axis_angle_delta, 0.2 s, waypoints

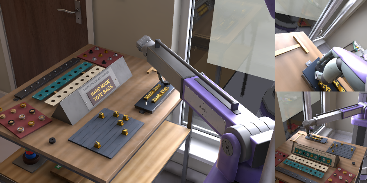R 589 -497 42, 0 -1 -100, -96 -29 0, 20, tips 15 28 122, 24 62 122, 6 63 122, -8 28 64, -17 31 56. Base. Camera -88 932 1021, 42 -72 -55, -86 -51 1

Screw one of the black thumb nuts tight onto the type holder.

position: -0.2 0.0 0.0; rotation: 0.20 -0.03 0.98 3.6; gripper: 0.6; thumb: 0.0 0.4 -0.1; index: 0.0 -0.1 0.0; middle: 0.0 -0.1 0.0; ring: -0.1 0.0 -0.1; little: 0.1 0.0 0.1
base: 0.0 0.0 0.0
